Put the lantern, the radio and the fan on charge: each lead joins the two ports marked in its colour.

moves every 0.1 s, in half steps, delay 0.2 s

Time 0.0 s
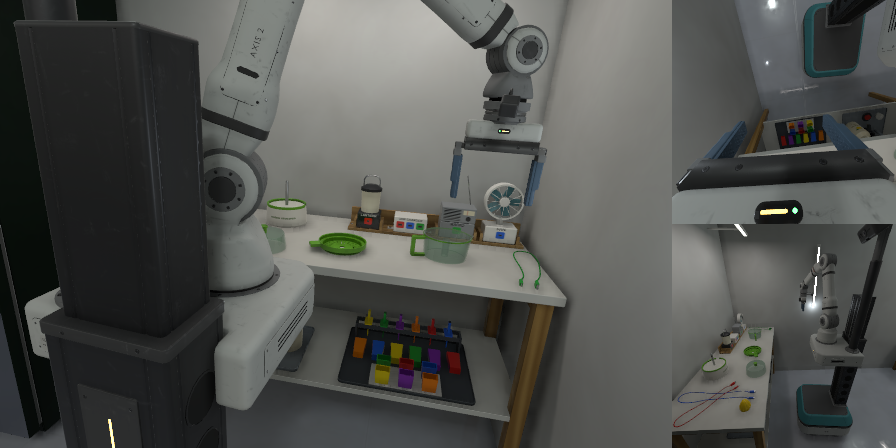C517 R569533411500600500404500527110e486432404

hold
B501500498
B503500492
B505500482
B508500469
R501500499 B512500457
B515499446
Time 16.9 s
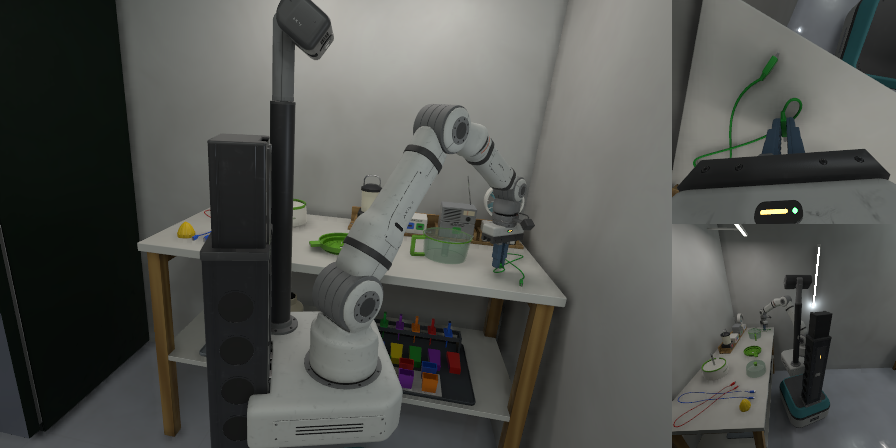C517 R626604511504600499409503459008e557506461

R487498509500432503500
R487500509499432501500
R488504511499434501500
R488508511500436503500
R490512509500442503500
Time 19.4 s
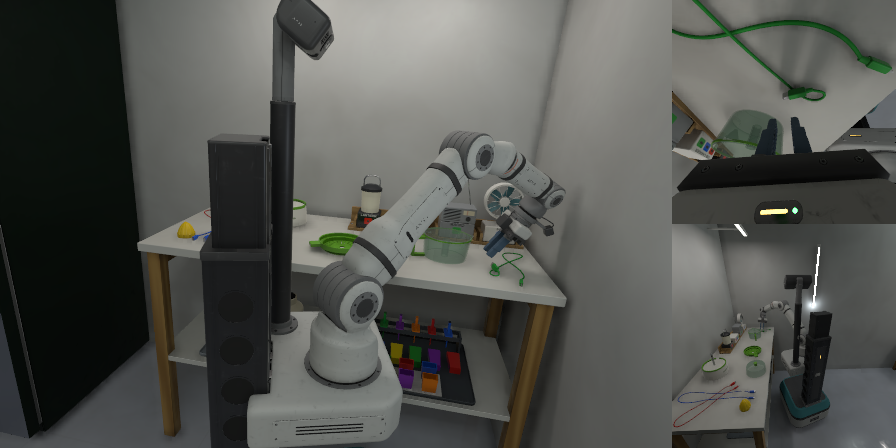C517 R621597519450585518496518402020e574519463

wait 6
R501502499492514497500
R504502496486530494500
R506502492482544492500
R509504489481552493500
R510504491481556493500
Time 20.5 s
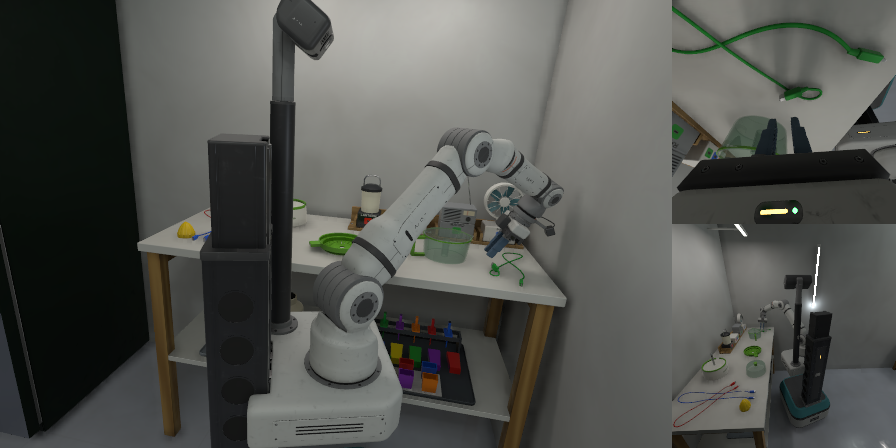C517 R622597519456588519482511402020e572517463

R510504491482558492500
R509504489483560491500
R511502488485560492500
R512502489488560492500
R512502489490560492500
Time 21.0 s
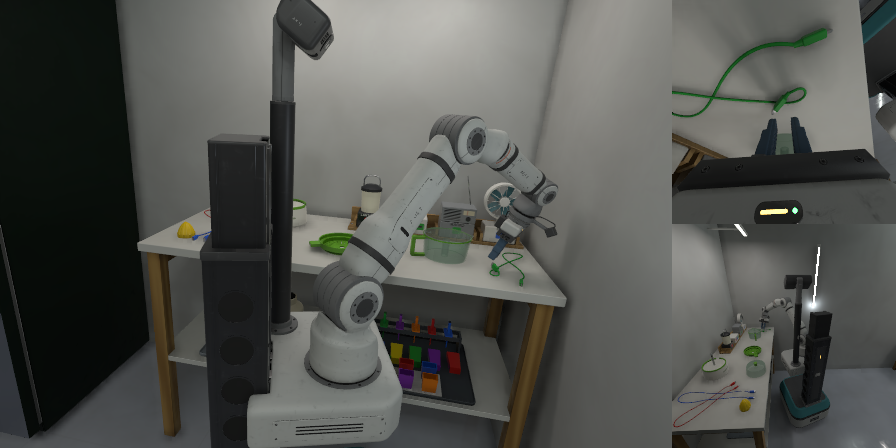C517 R624599516473594522434499425020e566511459

R509502489492556494500
R508502490495552494500
R506502492497542494500
R503500494500528497500
R503500497500514500500
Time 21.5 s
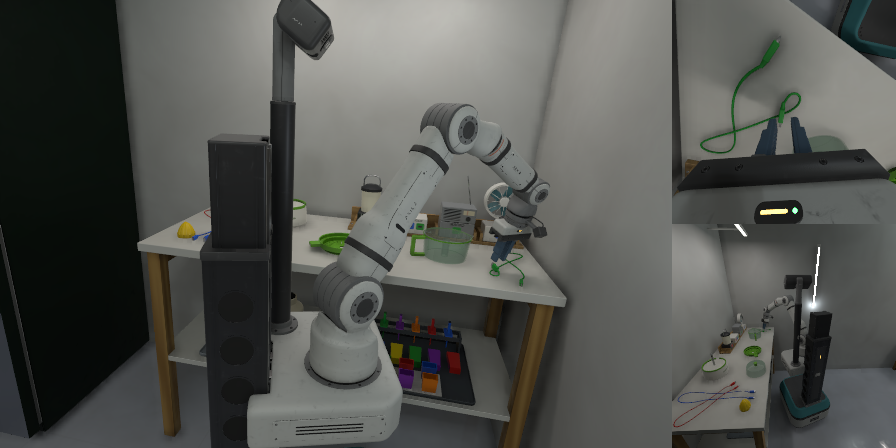C517 R627600513491596525405500468020e560505455

R501500499
hold
hold
hold
R501512504500512500500
R500524508499524499500
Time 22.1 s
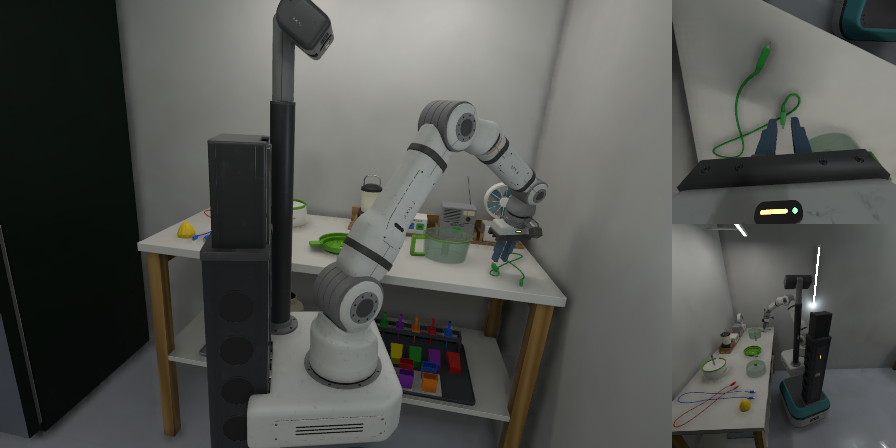C517 R627599512494597525403500477020e558504454

R500528508499522499500
R498524507500512500500
R500524506
R500522506500502500500
R500512503
